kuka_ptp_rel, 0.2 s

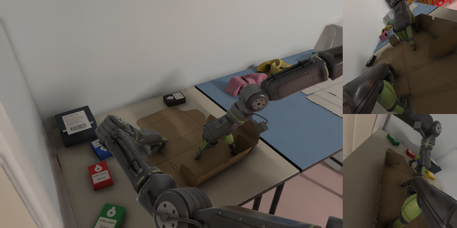R joints 96 13 -116 81 103 -28 -5, 516 67 12, 2 2 -100, 39 92 2, 75, tips 15 -17 121, 15 103 124, 6 44 74, -10 40 66, -21 39 60. L joints 63 22 -28 38 75 -86 -78, 619 231 1, 3 -7 -100, -23 97 -8, 35, tips 15 -11 109, 16 -79 109, 6 -44 75, -10 -40 66, -21 -39 60. Torso joints 285. Base. Camera 71 494 616, 69 -42 -59, -54 -84 -3

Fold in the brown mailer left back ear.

R: PTP_REL {A1 0.00, A2 0.05, A3 0.00, A4 0.04, A5 0.00, A6 0.02, A7 -0.02}
R: GRIP(60.3)
R: SET_thumb({thumb_x -0.6, thumb_y -1.4, thumb_z -0.8})
L: PTP_REL {A1 -0.01, A2 0.04, A3 0.00, A4 0.37, A5 -0.02, A6 -0.10, A7 0.33}
L: GRIP(19.8)
L: SET_thumb({thumb_x 0.5, thumb_y -2.4, thumb_z -1.1})
